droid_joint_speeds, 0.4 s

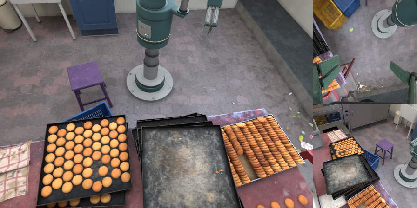R joints -68 -3 128 2 87 132, 211 483 375, -2 6 -100, -90 -44 -1, 164. Torso joints 235. Camera 1141 712 991, -46 -23 -86, -56 83 7

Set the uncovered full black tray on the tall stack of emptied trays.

[0.02, 0.00, 0.00, 0.00, 0.00, -0.02, 0.00, 0.000]
